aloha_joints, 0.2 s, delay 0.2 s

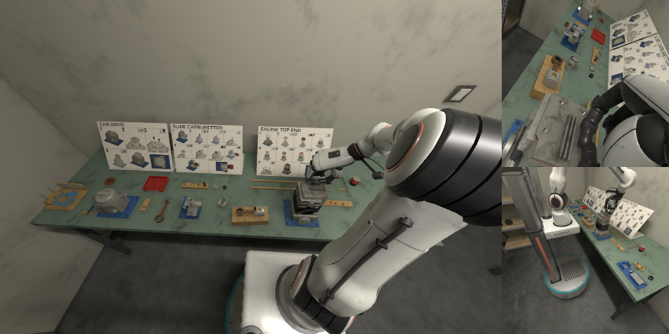R joints 31 11 115 10 87 -152, 452 -108 1032, -1 -1 -100, 18 98 -1, 0, tips 21 60 152, 30 68 152, 9 63 89, -14 60 80, -31 59 73. Torso joints 571. Base. Head 3 49. Camera 16 158 1634, 65 4 -76, 5 -100 0
[0.550, 0.184, 2.009, 0.176, 1.512, -2.658, 0.00, 0.021, 0.060, 0.152, 0.030, 0.068, 0.152, 0.009, 0.063, 0.089, -0.014, 0.060, 0.080, -0.031, 0.059, 0.073, 0.571, 0.000, 0.000, 0.000, 0.053, 0.863]

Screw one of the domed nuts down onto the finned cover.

[0.540, 0.173, 2.026, 0.205, 1.463, -2.596, 0.00, 0.026, 0.072, 0.148, 0.029, 0.064, 0.151, 0.009, 0.063, 0.090, -0.014, 0.062, 0.079, -0.031, 0.059, 0.073, 0.571, 0.000, 0.000, 0.000, 0.053, 0.862]
